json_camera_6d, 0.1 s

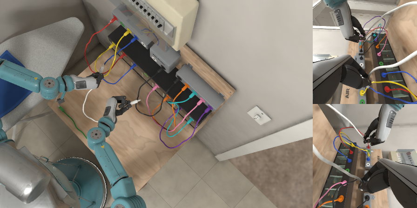R -117 -1 1265, 69 -14 71, -20 -98 -1, 0, tips 15 38 125, 17 53 126, 7 44 68. L -242 -124 1296, 34 -49 80, -94 -18 29, 0, tips 14 -37 125, 17 -53 126, 7 -44 68. Base. Camera 1486, 0 -24 -97
{"right": {"position": [-0.117, -0.001, 1.265], "rotation": [-0.699, 0.136, 0.702, -0.199, -0.980, -0.008], "gripper": 0.000, "thumb": [0.015, 0.038, 0.125], "index": [0.017, 0.053, 0.126], "middle": [0.007, 0.044, 0.068]}, "left": {"position": [-0.242, -0.124, 1.296], "rotation": [-0.002, 0.852, 0.523, -0.940, -0.181, 0.291], "gripper": 0.000, "thumb": [0.014, -0.037, 0.125], "index": [0.017, -0.053, 0.126], "middle": [0.007, -0.044, 0.068]}, "base": [0.000, 0.000, 0.000]}

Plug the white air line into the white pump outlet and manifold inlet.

{"right": {"position": [-0.137, -0.042, 1.253], "rotation": [-0.705, 0.211, 0.677, -0.337, -0.940, -0.058], "gripper": 0.000, "thumb": [0.016, 0.048, 0.122], "index": [0.018, 0.044, 0.123], "middle": [0.007, 0.044, 0.069]}, "left": {"position": [-0.219, -0.122, 1.273], "rotation": [-0.086, 0.851, 0.519, -0.877, -0.311, 0.366], "gripper": 0.000, "thumb": [0.016, -0.048, 0.122], "index": [0.018, -0.043, 0.122], "middle": [0.007, -0.044, 0.068]}, "base": [0.000, 0.000, 0.000]}
